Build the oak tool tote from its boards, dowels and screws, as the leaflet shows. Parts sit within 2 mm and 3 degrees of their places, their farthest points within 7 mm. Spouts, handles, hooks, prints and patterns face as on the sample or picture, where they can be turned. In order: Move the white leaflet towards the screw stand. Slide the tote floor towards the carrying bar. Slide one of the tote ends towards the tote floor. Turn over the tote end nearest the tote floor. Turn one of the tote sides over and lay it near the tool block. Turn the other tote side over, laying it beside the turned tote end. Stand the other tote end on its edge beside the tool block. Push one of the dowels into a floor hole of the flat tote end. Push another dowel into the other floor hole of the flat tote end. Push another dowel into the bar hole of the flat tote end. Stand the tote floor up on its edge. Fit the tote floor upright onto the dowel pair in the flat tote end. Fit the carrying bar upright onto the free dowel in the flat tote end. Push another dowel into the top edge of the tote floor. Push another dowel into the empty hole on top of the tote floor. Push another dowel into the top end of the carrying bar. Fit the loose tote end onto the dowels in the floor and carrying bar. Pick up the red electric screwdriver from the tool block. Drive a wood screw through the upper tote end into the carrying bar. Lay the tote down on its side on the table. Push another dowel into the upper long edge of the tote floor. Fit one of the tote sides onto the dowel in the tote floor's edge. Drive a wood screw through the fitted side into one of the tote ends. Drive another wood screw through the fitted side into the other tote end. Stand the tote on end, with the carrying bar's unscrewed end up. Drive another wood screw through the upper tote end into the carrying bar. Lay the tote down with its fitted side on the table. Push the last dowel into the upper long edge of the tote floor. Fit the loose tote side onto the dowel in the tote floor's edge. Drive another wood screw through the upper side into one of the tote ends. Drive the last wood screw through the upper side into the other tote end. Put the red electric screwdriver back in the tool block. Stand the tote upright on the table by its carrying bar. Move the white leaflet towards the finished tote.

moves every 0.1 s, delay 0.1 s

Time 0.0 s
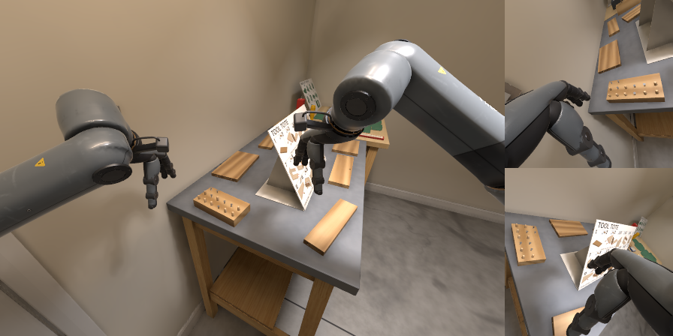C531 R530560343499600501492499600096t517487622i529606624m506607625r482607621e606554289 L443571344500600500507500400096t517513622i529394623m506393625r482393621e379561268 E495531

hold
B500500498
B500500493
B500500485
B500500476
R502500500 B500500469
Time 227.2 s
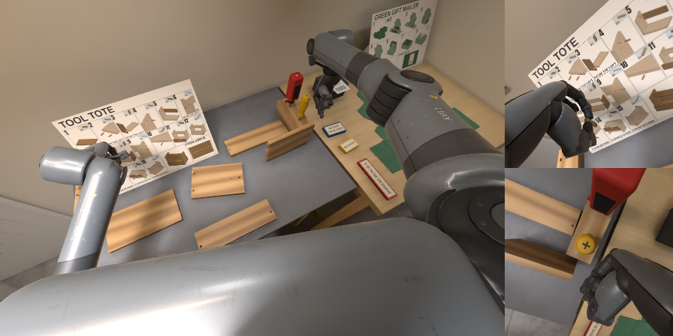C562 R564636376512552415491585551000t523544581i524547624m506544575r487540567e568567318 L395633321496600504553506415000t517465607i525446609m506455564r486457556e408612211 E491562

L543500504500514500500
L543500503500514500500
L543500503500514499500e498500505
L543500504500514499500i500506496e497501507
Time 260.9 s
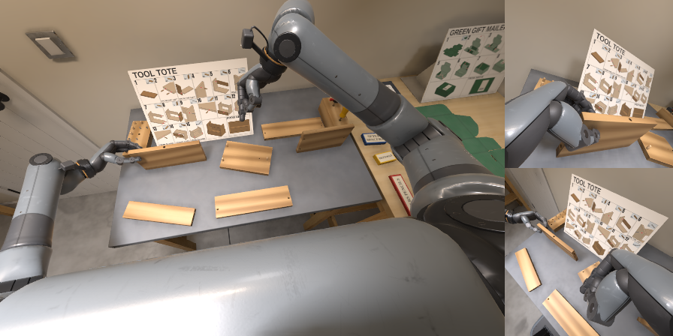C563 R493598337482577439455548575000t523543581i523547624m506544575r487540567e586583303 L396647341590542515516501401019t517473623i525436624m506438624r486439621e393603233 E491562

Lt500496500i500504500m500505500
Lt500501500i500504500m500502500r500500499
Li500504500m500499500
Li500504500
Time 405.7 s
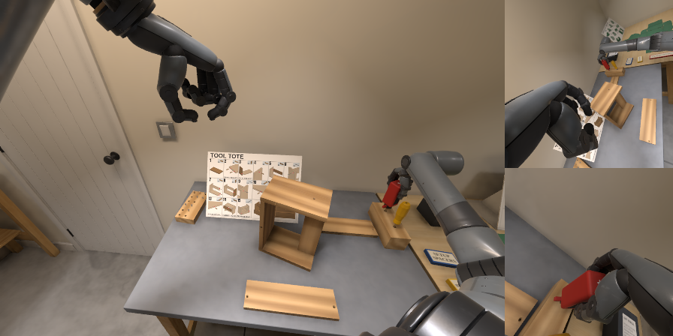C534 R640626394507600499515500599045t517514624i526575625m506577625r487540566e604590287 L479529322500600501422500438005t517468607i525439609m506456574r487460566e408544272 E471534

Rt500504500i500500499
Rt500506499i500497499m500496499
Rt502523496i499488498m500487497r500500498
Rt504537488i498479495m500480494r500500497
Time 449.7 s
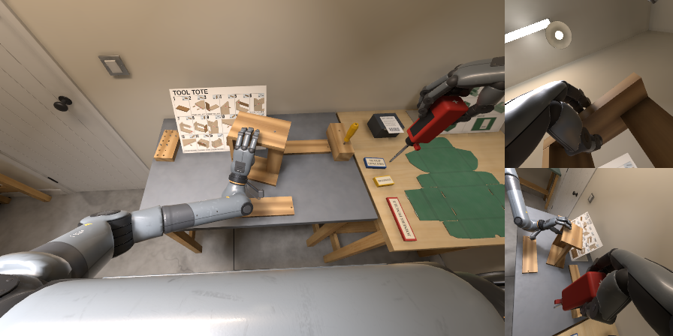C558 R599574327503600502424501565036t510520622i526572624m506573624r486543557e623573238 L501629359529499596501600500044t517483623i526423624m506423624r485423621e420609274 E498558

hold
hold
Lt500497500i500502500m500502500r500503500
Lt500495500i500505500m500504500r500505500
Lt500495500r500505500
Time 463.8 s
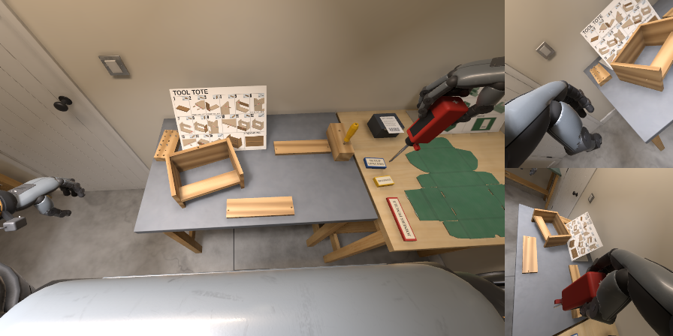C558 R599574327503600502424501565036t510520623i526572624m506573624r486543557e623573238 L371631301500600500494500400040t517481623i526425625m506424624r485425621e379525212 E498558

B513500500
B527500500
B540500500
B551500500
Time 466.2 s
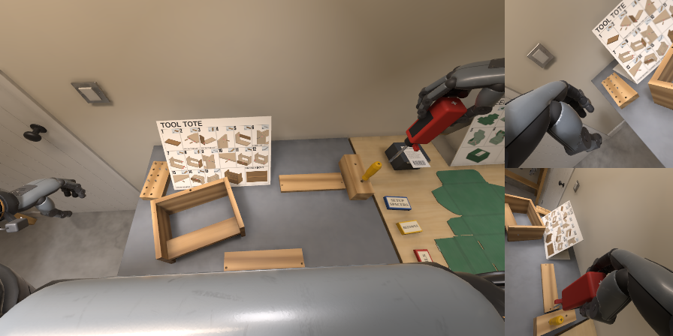C558 R599574327503600502424501565036t510520623i526572624m506573624r486543557e623572239 L371632301500600501494501400040t517481623i526425625m506424624r485425621e379524213 E498558

R500523501e500523500 L500524501e500524500
R500520499e500522501 L500521499e500522500
R500518498e500521501 L500519498e500520500
R500518498e500519501 L499519499e500519500
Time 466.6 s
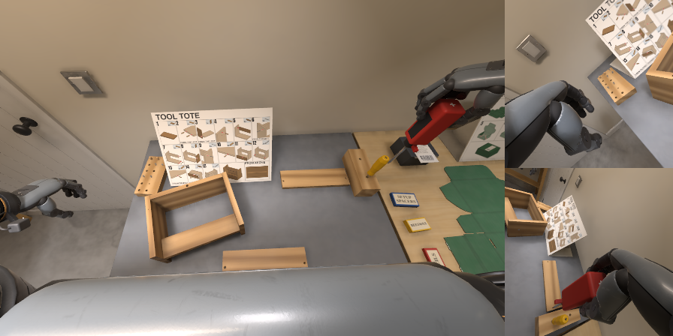C558 R599575327503600502424501565036t510520623i526572624m506573624r486543557e623572237 L371632301500600500494500400040t517481623i526425625m506424624r485425621e379525212 E498558

R500519500e500519500 L500521500e500521500
R499519501e500519500 L500521500e500521500
R499517500e500518501 L500518500e501519500
R500517499e500519501 L499518500e501518500
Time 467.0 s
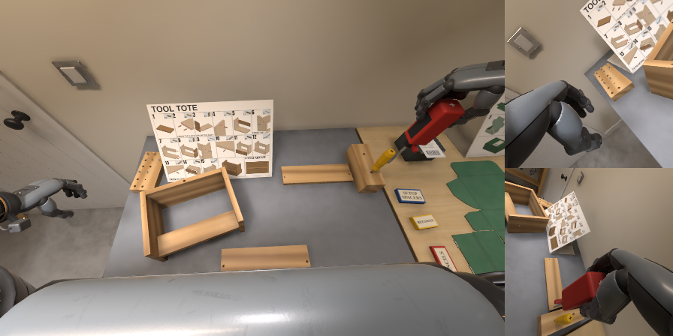C558 R599575327503600502424501565036t510520623i526572624m506573624r486543557e623573238 L371633301500600500494500400040t517481623i526425625m506424624r485425621e379525212 E498558

R500515499e501518502 L500516499e501517500
R500509499e501513502 L500510499e502512499
hold
hold
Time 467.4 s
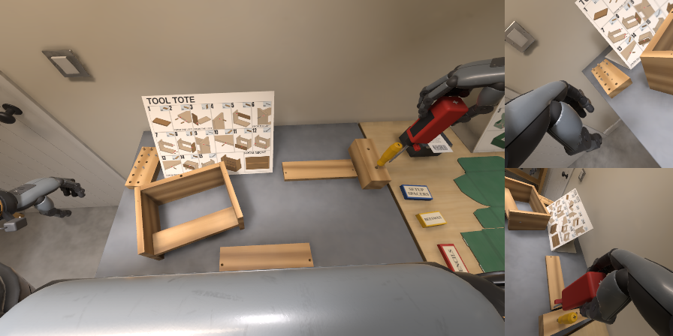C558 R599573327503600502424501565036t510520623i526572624m506573624r486543557e623572238 L371630301500600501494501400040t517481623i526425625m506424624r485425621e379524212 E498558

hold
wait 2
Lt500501500i500499500m500501500
Lt500506502i501493502m500508497r500503499
Lt500517502i502482502m500524482r501518490
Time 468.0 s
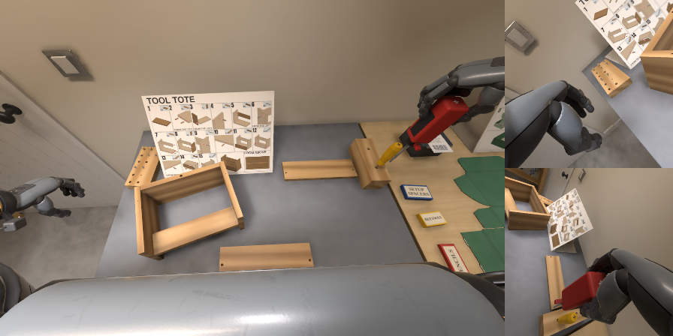C558 R599573327503600502424501565036t510520623i526572624m506573624r486543557e623573238 L371631301500600500494500400040t517481623i526425625m506425624r485425621e379525212 E498558

Lt500525500i502475500m500527467r502532472
Lt500524497i502479497m500519461r502529455
Li501488497r501516462
Lm500503488
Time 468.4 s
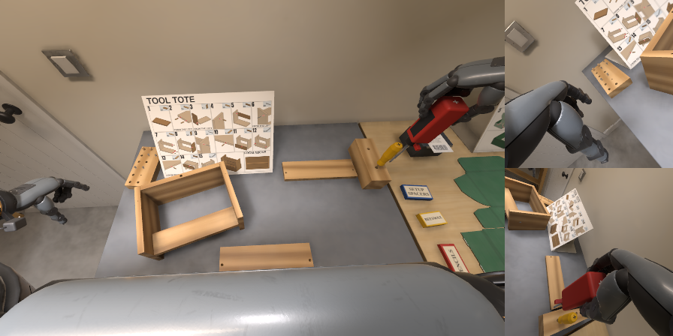C558 R599574327503600502424501565036t510520623i526572624m506573624r486543557e623573238 L371631301500600500494500400063t516506624i528400625m506454590r487457591e379525212 E498558

Lm500502494r500501493
Lm500501495r500499495
L502500505500502500500t500497501i499509501m500500497
L507500517500506500500t501491502i499515502
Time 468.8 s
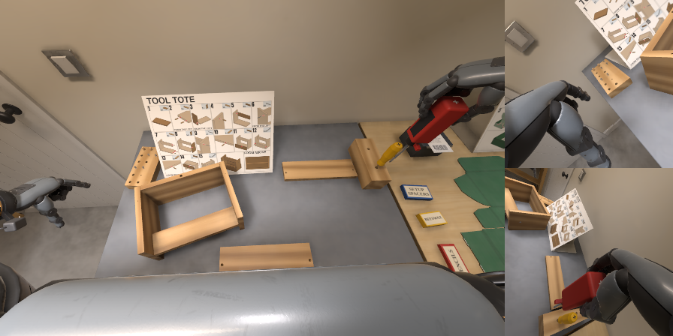C558 R599574327503600502424501565036t510520623i526572624m506573624r486543557e623573238 L371631301500600500494500400070t516513622i529395624m506457576r487461569e379525212 E498558

L512501530500509500500t501489501i499515497
R499499501 L516501542501513500500t500489501i499512492
L518501548501515499500t499490496i499511485
L520500550501516499500t500489490i500511488
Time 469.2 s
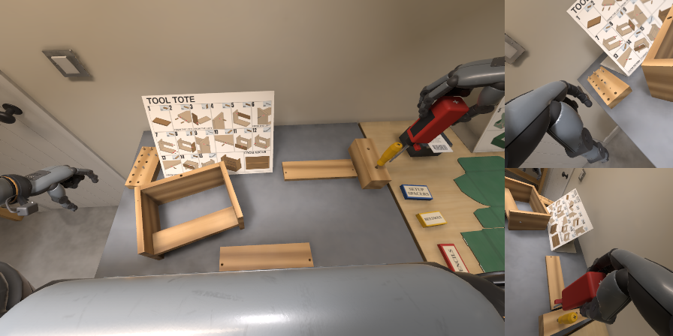C558 R599573327503600502424501565036t510520623i526572624m506573624r486543557e623573238 L376631313500600501481501402049t517501624i527414621m506456575r487460567e375526223 E498558

L520499549501516500500t500488485i499510493
L520498549501516500500t500490488i499510498
Rt508542485m500477489 L519500549501516500500t500490493i499511499
L519503548502515500500t500490498i499505500
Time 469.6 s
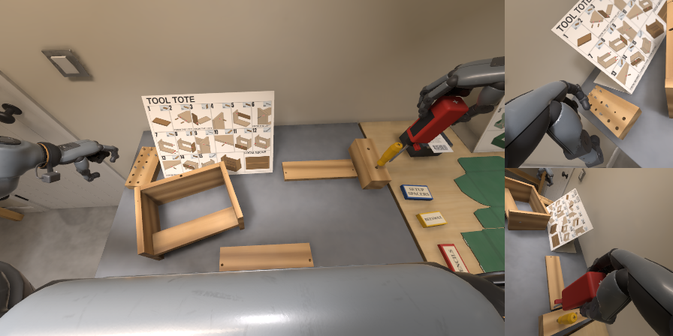C558 R599573327503600502424501565036t510520623i526572624m506573624r486543557e623573238 L384631334501600501458502409027t517486610i526428609m506456575r487460567e372532242 E498558

L519507548502515499500t500489499i499505500e506517548
L518515546501515499500t500493500i500501500e511520552
L517522542501514500500t501496498i499509496m500500498r500500498e514526549
L515529537501512500500t500503500i500501500m500499500r500500499
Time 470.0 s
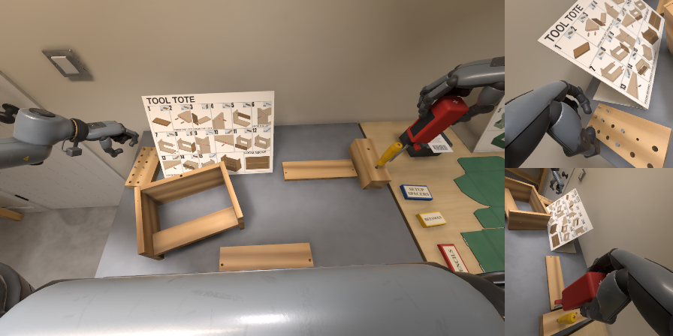C558 R599573327503600502424501565036t509520622i526572624m506573624r486543557e623573238 L392635354503600502438504421011t517474608i526436609m506456575r487460567e375539263 E498558

L513530532501510500500t500499500m500500501
L510525525501508500500t500499500i500500501m500500501r500500501
L506517516501505501500t501490497i499509496m500500498r500499499
L502508507t500498500i500499500m500500499r500500501
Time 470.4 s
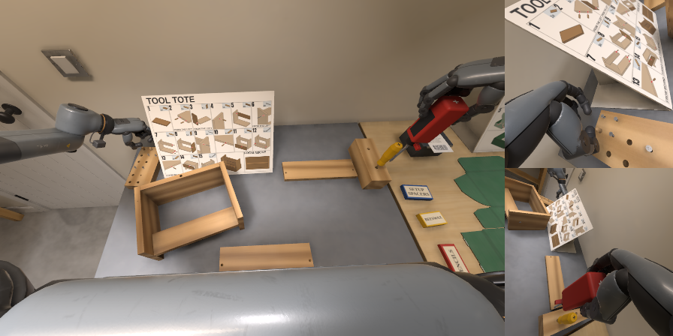C558 R599573327503600502424501565036t509520622i526572624m506573624r486543557e623573238 L398646368504600502427505432009t517473608i525438609m506456575r487460566e382553279 E498558

Lm500500501
L500499499501500500500m500500501
hold
hold
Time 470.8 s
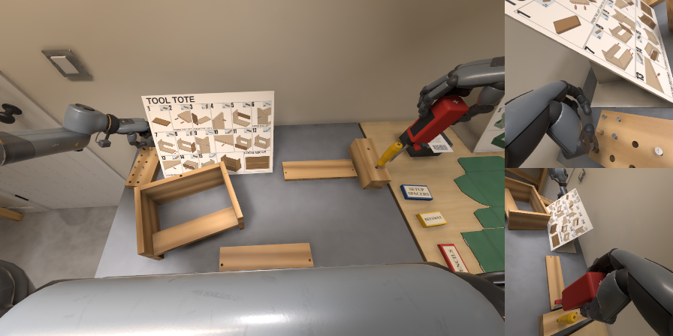C558 R599574327503600502424501565036t509520622i526572624m506573624r486543557e623573238 L399649370503600503425505434007t517470607i525437608m506456575r487460567e384555281 E498558

L499500500
L499501499
L496507497
L493515495
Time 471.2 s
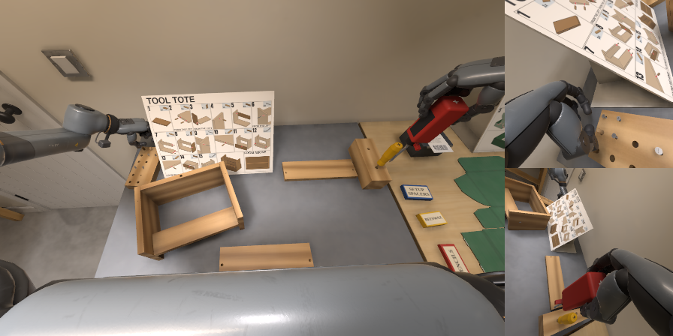C558 R599574327503600502424501565036t509520622i526572624m506573624r486543557e623573238 L399649370504600503425505434008t517470607i525437609m506456575r487460567e384555281 E498558

L493518496
L495515498
L498512500
L501510499
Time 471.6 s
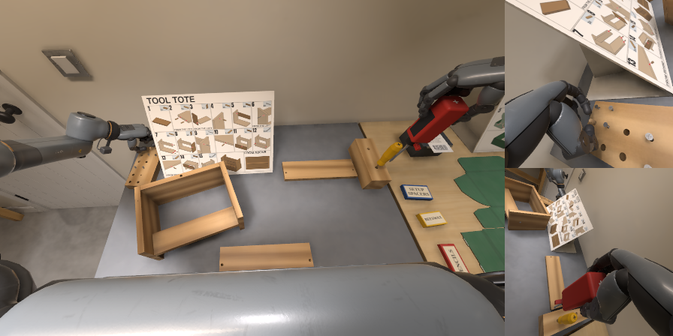C558 R599573327503600502424501565036t509520622i526572624m506573624r486543557e623573238 L396655369504600503425505434008t517470607i525437609m506456575r487460567e385560281 E498558

L500506499
L500503499
hold
hold
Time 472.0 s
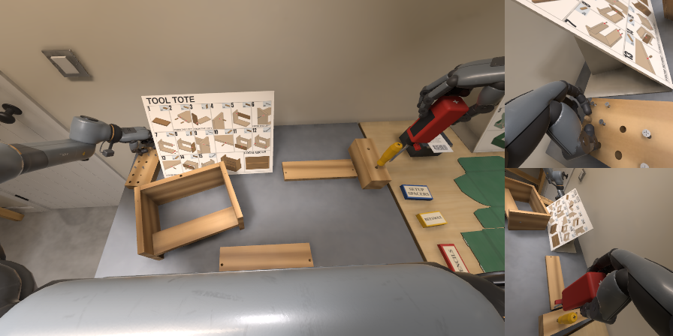C558 R599574327503600502424501565036t509520622i526572624m506573624r486543557e623573238 L396658369504600503425505434007t517470607i525437609m506456575r487460567e386563282 E498558

L500501500
Lt500501501
hold
hold
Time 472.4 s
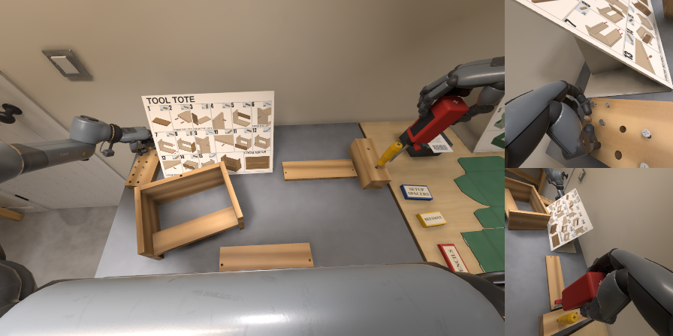C558 R599574327503600502424501565036t509520622i526572624m506573624r486543557e623573238 L396658369504600503425505434007t517470607i525437609m506456575r487460567e386563282 E498558

L500500500
Rt510542485 L500499500
hold
L500500501
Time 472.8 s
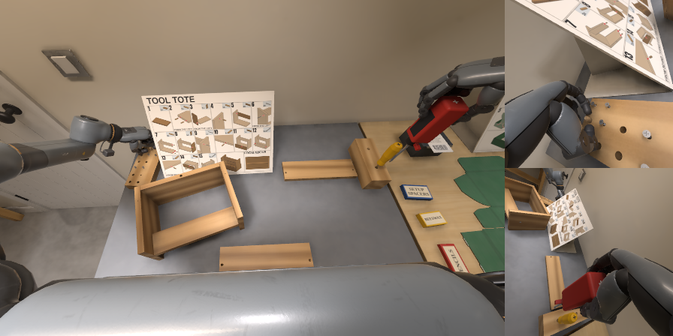C558 R599574327503600502424501565036t509520623i526572624m506573624r486543557e623573238 L396658369504600503425505434008t517471608i525437609m506456575r487460567e386562282 E498558

hold
L500500500
hold
hold
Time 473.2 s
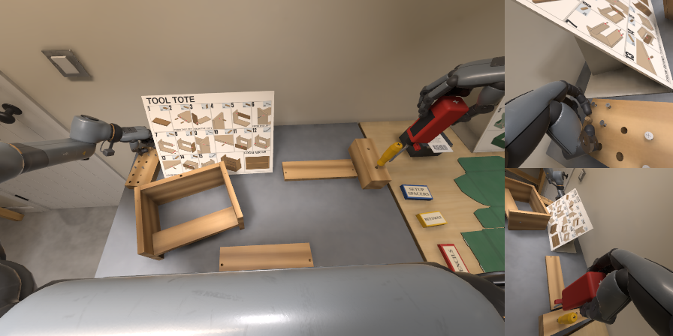C558 R599573327503600502424501565036t510520623i526572624m506573624r486543557e623573238 L397658369504600503425505434008t517471608i525437609m506456575r487460567e386563282 E498558

Lt500497500i500502500
Lt500495500i500504500
Li500505500
Lt500497500i500505500
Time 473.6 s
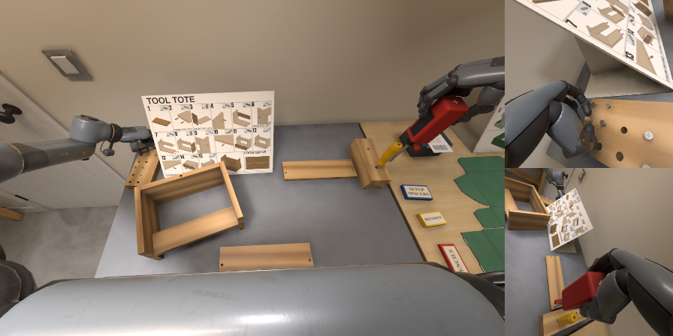C558 R599573327503600502424501565036t510520623i526572624m506573624r486543557e623573238 L397658369504600503425505434005t517468608i525439609m506456575r487460567e386562282 E498558

Lt500498500i500505500
Lt500498500i500505500
Lt500497500i500505500
Lt500500499i500501499
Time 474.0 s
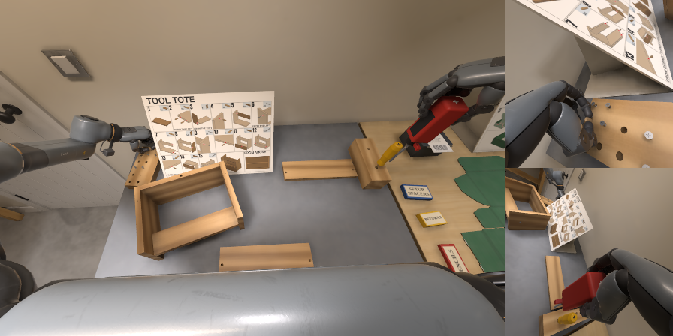C558 R599573327503600502424501565036t510520623i526572624m506573624r486543557e623573238 L397658369504600503425505434000t517465608i525444609m506456575r487460567e386562282 E498558

Lt501496497i500504497m500500498r500500498
Lt501493496i499507495m500500497r500500497
Lt501492496m500500497r500500497
Lt501493497m500500497r500500497
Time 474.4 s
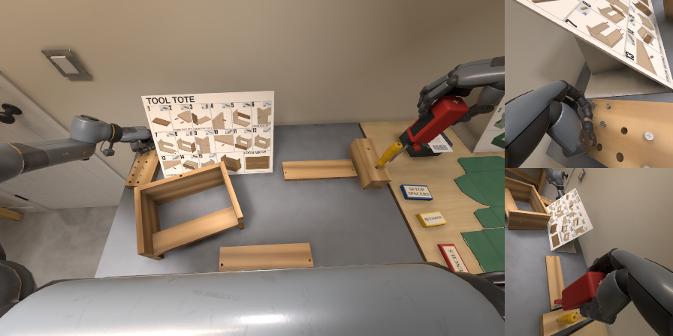C558 R599574327503600502424501565036t510520623i526572624m506573624r486543557e623573238 L397658369504600503425505434000t517464607i525446608m506456573r487460565e386563282 E498558

Lt501496499i499504498m500500497r500500497
Lt502497499m500500497r500500497
Lm500500497r500500497
Lt501497499m500500497r500500497
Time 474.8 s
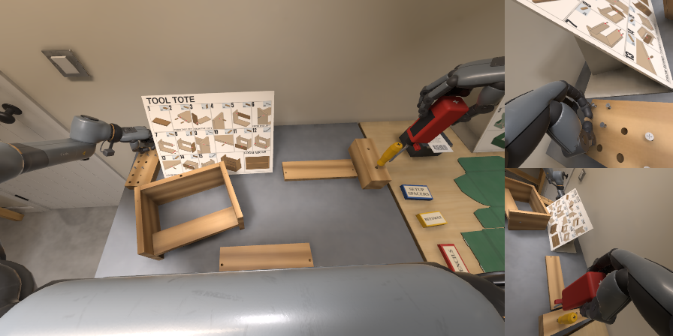C558 R599573327503600502424501565036t510520623i526572624m506573624r486543557e623573238 L397658369504600503425505434000t517464607i525446609m506456569r487460561e386563282 E498558

Lm500500497r500499498
hold
L501500499
Lm500499499r500499499
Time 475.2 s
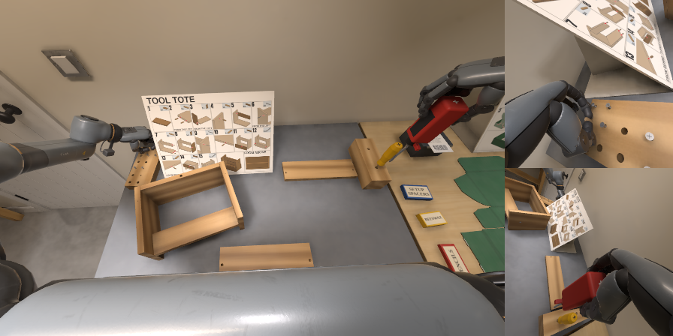C558 R599574327503600502424501565036t510520623i526572624m506573624r486543557e623573238 L397658369504600503425505434000t517464607i525446609m506456566r487459559e386563282 E498558

hold
hold
L500497500
L500494500
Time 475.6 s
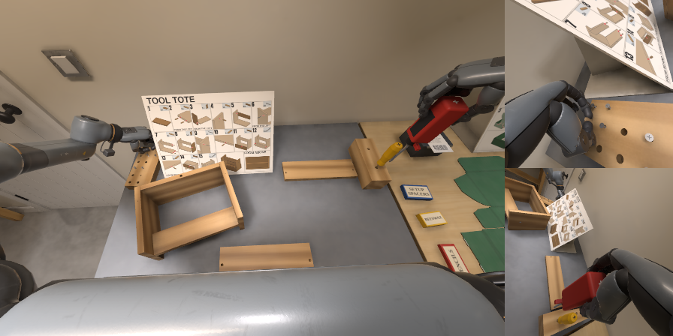C558 R599574327503600502424501565036t510520623i526572624m506573624r486543557e623573238 L397658369504600503425505434000t517464607i525446609m506455565r487458558e386562282 E498558

L500490500
L499487499
L499485500
L500487500
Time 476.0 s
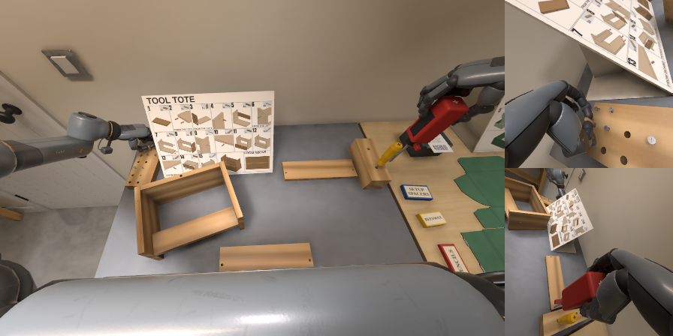C558 R599574327503600502424501565036t510520623i526572624m506573624r486543557e623573238 L397654369503600503425505434000t517464607i525446609m506455565r487458558e385559281 E498558

L500491500
hold
hold
hold
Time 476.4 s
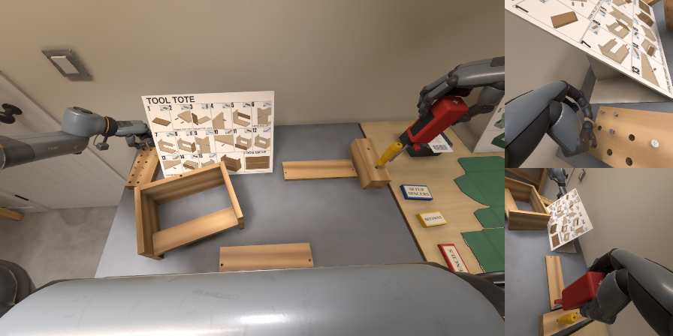C558 R599574327503600502424501565036t510520623i526572624m506573624r486543557e623573238 L397650369503600503425505434000t517464607i525446609m506455565r487458558e384557280 E498558

L500493499
L500487499
L499489500
hold
hold
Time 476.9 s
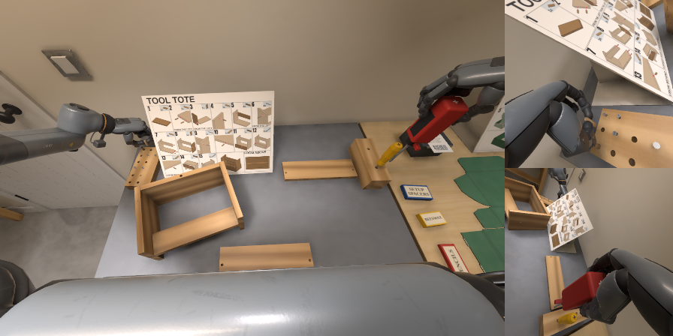C558 R599574327503600502424501565036t510520623i526572624m506573624r486543557e623573238 L397647369503600504425505434000t517464607i525446609m506455565r487458558e383554280 E498558

L500500499
hold
hold
L500499500
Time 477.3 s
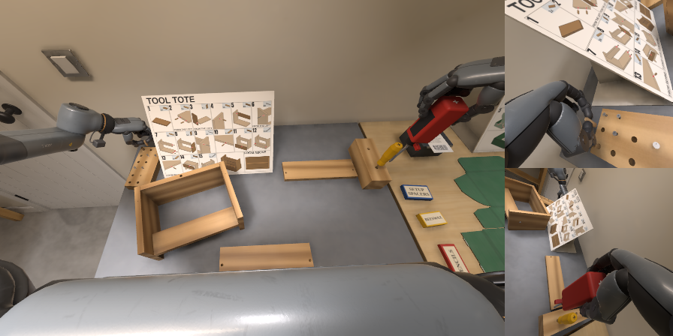C558 R599574327503600502424501565036t510520623i526572624m506573624r486543557e623573238 L397647369504600503425505434000t517464607i525446609m506455565r487458558e383554279 E498558

R500495500e500496500 L500496500e501495502
R500489500e500489500 L500490500e501489501
R500482500e500482500 L500483500e500482501
R499476499e500478501 L500477499e500478500
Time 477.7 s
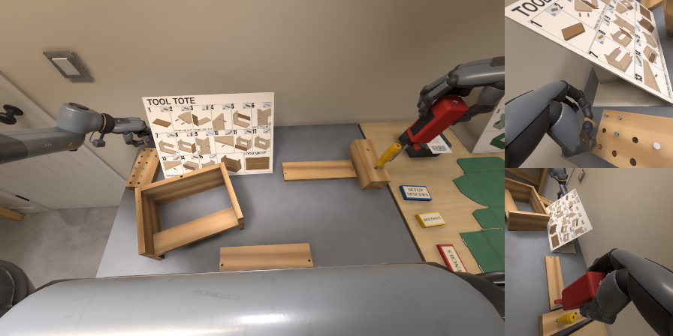C558 R599574327503600502424501565036t510520623i526572624m506573624r486543557e623573238 L397647369503600503425505434000t517464607i525446609m506455565r487458558e383554280 E498558

R499470499e501475502 L500472499e499474499
R500472499e501475502 L499473500e499475499
R500476499e501478501 L499477500e500478500
R500480500e500481500 L499481500e500481500
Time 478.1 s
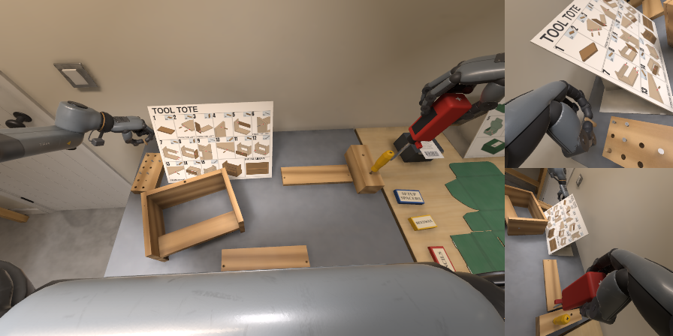C558 R599572327503600502424501565036t510520623i526572624m506573624r486543557e623572239 L397645369504600504425505434000t517464607i525446609m506455565r487458558e383553280 E498558

R500480500e500481500 L500482500e500481500
R500482500e500482500 L500483499r500499500e500482500
R499482499e500482500 L500483499t502497500e500483500
R499480499e500481500 L499481499e500482500
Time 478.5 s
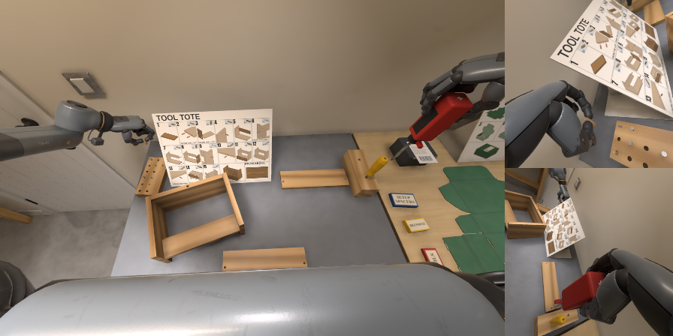C558 R599572327503600502424501565036t510520623i526572624m506573624r486543557e623572239 L397645369504600503425505434000t517464607i525446609m506455565r487458558e383552280 E498558

R500479499e500480500 L500480500e500481500
R500480500e500481500 L500481500e500481500
R500482500e500482500 L500483499e501483501
R499487500e499484498 L499488499e501486501
